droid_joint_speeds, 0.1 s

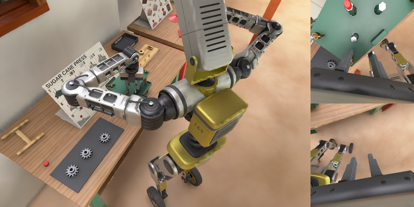R joints 132 77 -113 123 -73 100 20, 334 -320 306, 0 0 -100, 43 -90 0, 30. L joints 88 41 -87 120 -91 92 47, 365 124 200, 0 0 -100, -53 -85 0, 46. Torso joints 452. Base. Camera -267 454 975, 49 -38 -79, -56 -83 5

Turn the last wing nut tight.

[-0.03, 0.01, -0.02, -0.06, -0.03, -0.02, -0.08, 0.73, -0.02, 0.00, 0.00, 0.30, 0.01, 0.02, 0.30, 0.58, 0.000, -0.003, -0.001, 0.00]
